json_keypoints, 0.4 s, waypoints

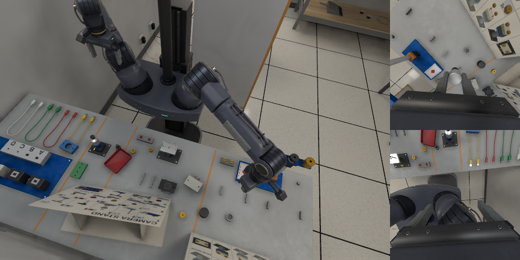R 156 -200 353, 0 0 -100, 0 -100 0, 110. L 466 512 231, 0 1 -100, 73 -68 0, 31. Base. Camera 776 345 1002, -52 -10 -85, -30 95 7
{"right": {"points": [155.6, -200.7, 473.4, 155.8, -135.5, 353.5, 155.9, -265.5, 353.2]}, "left": {"points": [465.7, 511.5, 351.2, 484.3, 494.9, 231.1, 447.5, 529.5, 231.2]}, "base": [0.0, 0.0, 0.000]}

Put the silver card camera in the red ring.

{"right": {"points": [155.7, -200.8, 473.4, 156.0, -135.6, 353.5, 156.1, -265.6, 353.3]}, "left": {"points": [381.7, 521.8, 431.4, 403.7, 514.7, 311.5, 359.7, 528.1, 311.4]}, "base": [-0.1, 0.1, 0.000]}
